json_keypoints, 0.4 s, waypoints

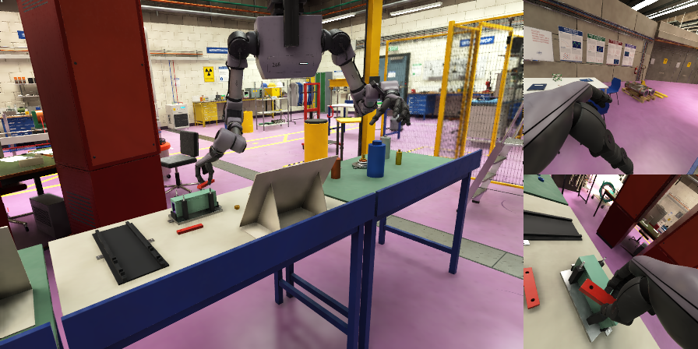R 189 -413 162, 0 0 -100, -47 -89 0, 16, tips 14 30 124, 22 61 125, 5 61 125, -12 43 56, -28 39 52. L 459 262 427, 40 -63 -66, -92 -32 -24, 96, tips 15 12 123, 26 -105 124, 5 -106 125, -16 -106 122, -40 -102 103. Base. Camera 1524 -280 569, -96 8 -28, 10 99 -4
{"right": {"points": [189.1, -413.6, 281.7, 197.4, -397.5, 161.8, 180.8, -429.1, 161.7], "thumb": [14.3, 30.3, 124.3], "index": [21.7, 61.2, 125.1], "middle": [5.0, 60.8, 125.3], "ring": [-11.7, 42.7, 56.2], "little": [-27.6, 39.4, 51.6]}, "left": {"points": [410.8, 337.7, 506.6, 405.6, 242.9, 413.0, 511.7, 280.4, 441.1], "thumb": [15.1, 12.0, 123.1], "index": [25.9, -105.5, 124.4], "middle": [5.0, -106.3, 125.3], "ring": [-16.1, -106.4, 121.7], "little": [-39.7, -102.1, 103.1]}, "base": [0.0, 0.0, 0.000]}

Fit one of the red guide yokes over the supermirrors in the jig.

{"right": {"points": [188.1, -412.5, 282.2, 194.4, -403.8, 162.2, 184.6, -422.6, 162.2], "thumb": [19.7, 66.8, 107.5], "index": [20.7, 43.3, 118.2], "middle": [5.0, 42.8, 116.4], "ring": [-11.5, 41.8, 56.7], "little": [-27.2, 38.7, 52.2]}, "left": {"points": [410.9, 338.2, 505.9, 406.3, 243.2, 412.6, 512.3, 280.5, 441.4], "thumb": [15.0, 11.9, 123.1], "index": [25.9, -105.4, 124.4], "middle": [5.0, -106.2, 125.3], "little": [-39.7, -102.0, 103.2]}, "base": [-6.0, -6.1, 0.028]}
